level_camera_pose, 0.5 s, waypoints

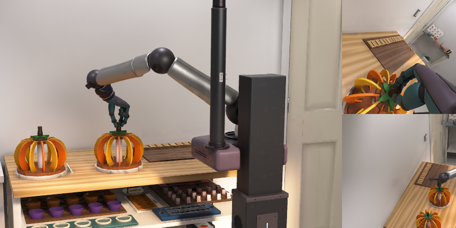R -224 441 2379, 3 100 3, 77 -4 64, 10, tips 13 32 124, 24 57 125, 7 58 126, -10 43 56, -22 41 51. Base. Camera 637, 0 17 99, 100 0 0
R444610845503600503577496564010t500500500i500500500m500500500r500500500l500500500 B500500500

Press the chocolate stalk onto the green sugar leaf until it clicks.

R444610845503600503577496564029t501489500i502514500m499513500r500499502l500500501
